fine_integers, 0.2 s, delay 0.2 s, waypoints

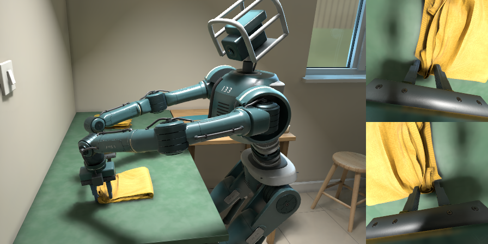R 562 -17 18, -15 9 -98, 99 4 -15, 35. L 556 130 19, -12 -13 -98, -99 -4 13, 36. Base. Camera 436 1079 616, -15 -93 -33, -99 15 3
56227,-1735,1769,-20614,-21338,577,3537,55625,13022,1933,21431,-20462,37,3618,0,0,0

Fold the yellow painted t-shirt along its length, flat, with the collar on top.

56243,-1763,1522,-20700,-21339,470,3480,55557,13002,1829,21388,-20463,141,3588,-49,32,-3
